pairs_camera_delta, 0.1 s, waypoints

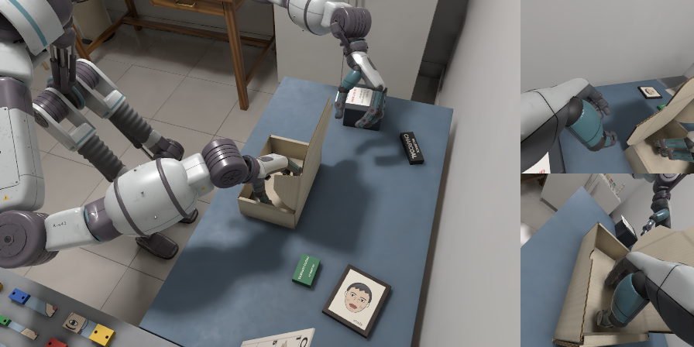R 53 57 1052, 31 72 62, 65 -64 41, 62, tips 21 17 153, 30 99 155, 6 99 155. L 241 -150 1060, -39 89 26, -82 -46 34, 40, tips 22 -28 153, 30 -88 154, 6 -89 155. Base. Camera 881, -8 -63 -78

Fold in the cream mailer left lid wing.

R: position x=+2 y=+14 z=+15 rotation rx=+0.6 ry=+0.0 rz=+0.4 grip=+1 thumb thumb_x=+10 thumb_y=+1 thumb_z=+1 index index_x=+1 index_y=+4 index_z=+0 middle middle_x=+0 middle_y=+0 middle_z=+0 | L: position x=-2 y=+24 z=-15 rotation rx=+0.5 ry=+1.8 rz=+0.2 grip=-1 thumb thumb_x=+0 thumb_y=+0 thumb_z=+0 index index_x=+0 index_y=+0 index_z=+0 middle middle_x=+0 middle_y=+1 middle_z=-1 | base forward=+0 left=+0 turn_left=+0.0
